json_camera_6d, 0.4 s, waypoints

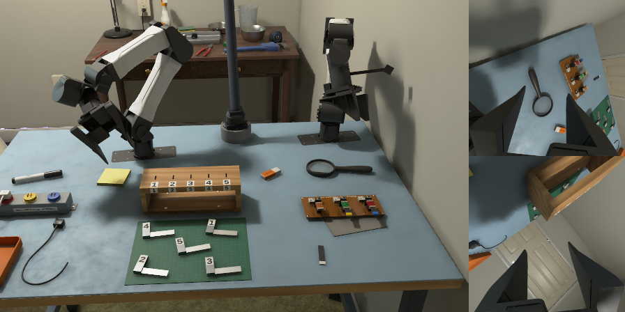R -299 -11 1169, 46 69 -56, 83 -56 0, 75. L 356 -109 1264, 15 99 -2, -56 7 -83, 75. Camera 729, -1 -86 -52
{"right": {"position": [-0.299, -0.011, 1.169], "rotation": [0.307, 0.464, 0.831, 0.831, -0.556, 0.004], "gripper": 0.075}, "left": {"position": [0.356, -0.109, 1.264], "rotation": [0.817, -0.137, -0.560, -0.557, 0.065, -0.828], "gripper": 0.075}}

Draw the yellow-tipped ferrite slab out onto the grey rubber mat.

{"right": {"position": [-0.299, -0.011, 1.169], "rotation": [0.307, 0.464, 0.831, 0.831, -0.556, 0.004], "gripper": 0.075}, "left": {"position": [0.354, -0.104, 1.258], "rotation": [0.854, -0.132, -0.503, -0.500, 0.057, -0.864], "gripper": 0.064}}
